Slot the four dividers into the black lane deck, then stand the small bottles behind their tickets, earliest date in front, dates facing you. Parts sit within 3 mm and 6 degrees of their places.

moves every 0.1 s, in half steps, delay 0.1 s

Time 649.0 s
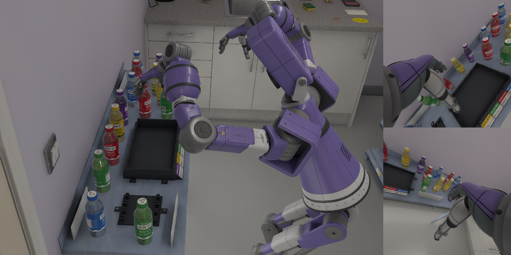C536 R551692655500600500409500542096t515488623i521606624m504606625r487607622e623683685 L471699577500600500591500458096t515512623i521394624m504394625r487393622e509690504

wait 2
Li501500500r500511501
Li502500500m501500500r500542494
Lm502500500r502564467
Li502500500r503553448
Lr503526454
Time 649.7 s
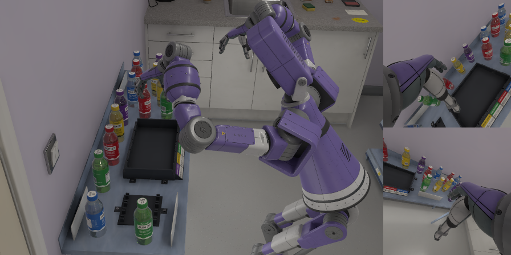C536 R551692655500600500409500542096t515488623i521606624m504606625r487607622e623683685 L471699577500600500591500458096t515512623i523395624m505394625r488435615e509690504

Lr501504475
Lr500500492
Lr500499496
Lr500500498
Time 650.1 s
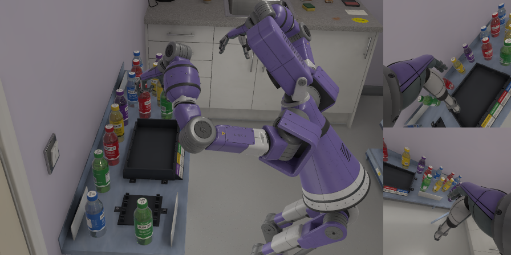C536 R551692655500600500409500542096t515488623i521606624m504606625r487607622e623683685 L471699577500600500591500458096t515512623i524395624m506394625r490460568e509690504

Ri501500500r500489501
Ri502500500m501500500r500458494
Rm502500500r502436467
Rm502500500r503447447
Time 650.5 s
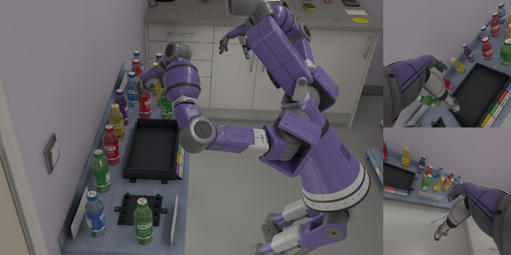C536 R551692655500600500409500542096t515488623i522605624m504606625r487580621e623683685 L471699577500600500591500458096t515512623i524395624m506394625r490460566e509690504

Ri501500500r502475456
Rr501495477
Rr500499493
Rr500500495
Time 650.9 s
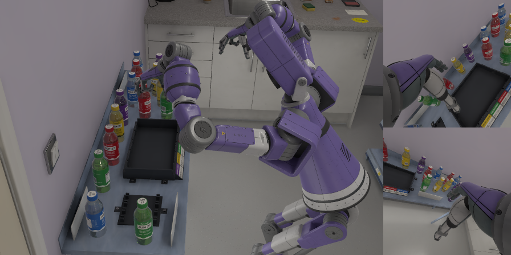C536 R551692655500600500409500542096t515488623i524605624m506606625r490539571e623683685 L471699577500600500591500458096t515512623i524395624m506394625r490460566e509690504

R500494500r500501496 L500494500
R502482499e485500504 L502480499e497502511
R504466499501500502500e477492506 L504464499501500502500e494496516
R502454499e480478503 L502452499e498480517
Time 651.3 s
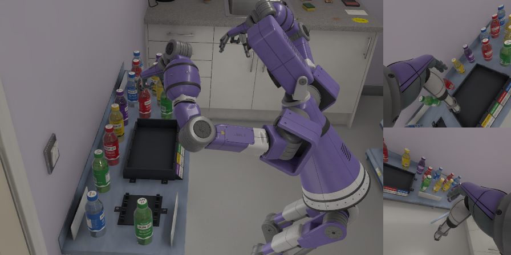C536 R551689654499600500409499542096t515488623i524605624m506606625r490540566e622683685 L472695577500600500591500458096t515512623i524395624m506394625r490460566e509690506

R501446498e483466498 L502444499501500502500e503468518
R501444498502500499500e484464496 L501444498e505466517
R502454499502500501500e493468496 L502454499e507468512
R502454499e499464496 L502454499e510462508
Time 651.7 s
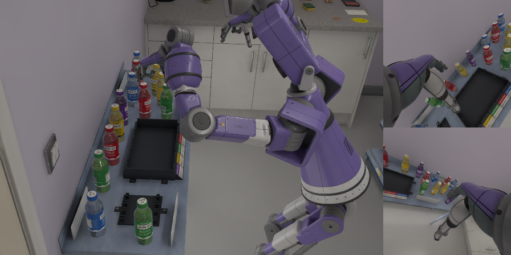C536 R552677654498600501409498542096t515488623i524605624m506606625r490540566e618676685 L472683576498600500591502458096t515512623i524395624m506394625r490460566e509684509

R502454499e502460493 L502454499e512460507
R502458499e502462493 L502458499501500502500e512464507
R502468499e504468493 L500466500e514470507
R500462500e508464492 L500460500e519464507
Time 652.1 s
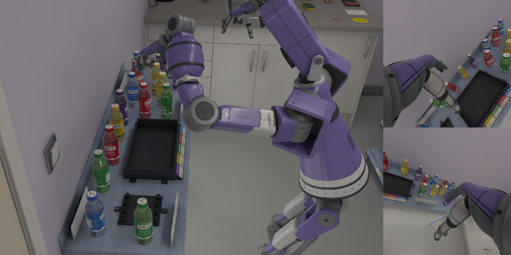C536 R552669654498600501409498542096t515488623i524605624m506606625r490540566e618668684 L473674576498600501591502458096t515512623i524395624m506394625r490460566e512675511

R498462501e509462487 L498462501e522464511
R496470501e509468487 L498472501499500498500e524468512
R494482502499500498500e513474486 L494486502e526476512
R493498504497500497500e504490491 L491504505497500497500e517496516
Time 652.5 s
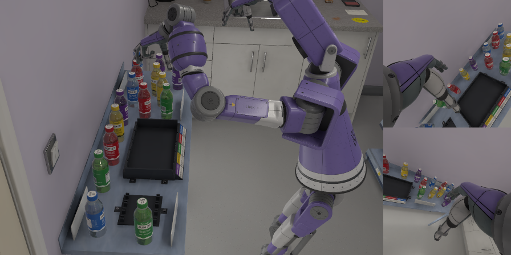C536 R552660654498600501409498542096t515488623i524605624m506606625r490540566e620660681 L472665576499600501591502458096t515512623i524395624m506394625r490460566e516668513

R493506504e495504497 L493514504e504508514
R495508503
hold
hold
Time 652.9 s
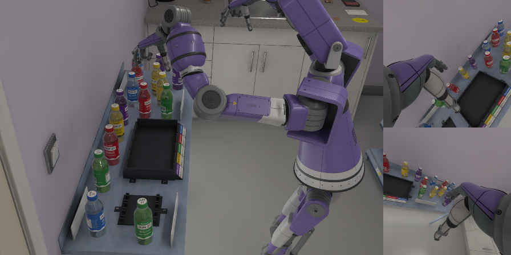C536 R550661655500600500409500542096t515488623i524605624m506606625r490540566e620660680 L471668577500600499591499458096t515512623i524395624m506394625r490460566e518668516

hold
R499498498
R497500495498500501500
R493504489494498502500
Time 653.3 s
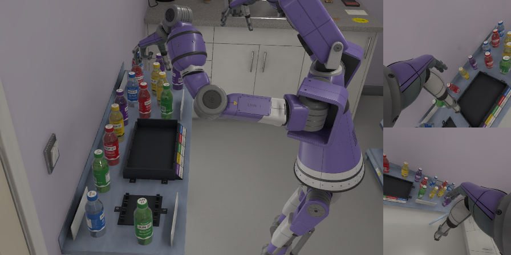C536 R551661654500600500409500542096t515488623i524605624m506606625r490540566e620660680 L471667577500600499591500458096t515512623i524395624m506394625r490460566e518668516

R489506482488498503500e504498501
R483510474480498503500e506496500
R479512466474498505500e506500500
R477514459470498506500e504502501
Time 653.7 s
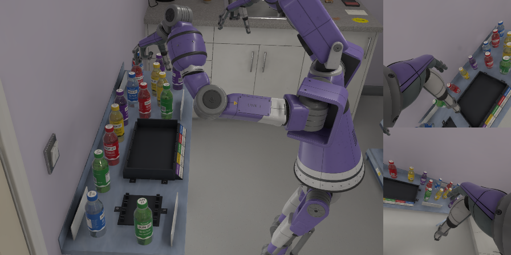C536 R548662650498600491409502540096t515488623i524605624m506606625r490540566e620660680 L471667577500600499591500458096t515512623i524395624m506394625r490460566e518668516

R474516451464498505500e507502502
R473514447455500504500e507502502
R474506443447504504500e509502502
R473504439440506501500e511504503
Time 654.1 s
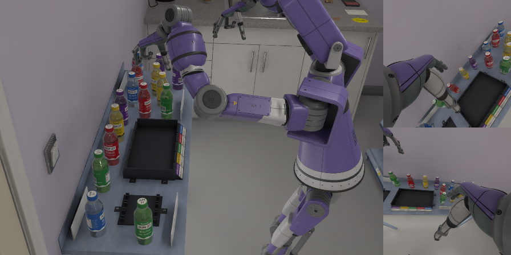C536 R542665639496594465408510538096t515488623i524605624m506606625r490540566e621660680 L471667577500600499591500458096t515512623i524395624m506394625r490460566e518668516

R471498437432510502500e511504503
R468488442427516499500e511506503
R466478449418520495500e513506503
R462468465411526491500e515504502
